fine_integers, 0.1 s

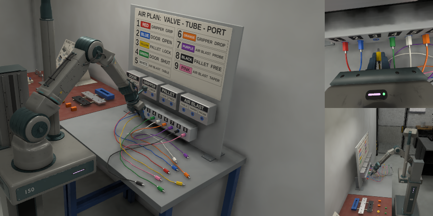R -57 654 942, 1 50 -86, 100 -1 0, 13. Base. Camera 1134 -387 1686, -65 65 -40, 68 73 8
-5739,65442,94152,-19380,-19141,-5223,1273,0,0,0

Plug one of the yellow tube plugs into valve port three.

-5780,65682,94213,-19383,-19134,-5225,0,0,1,-3
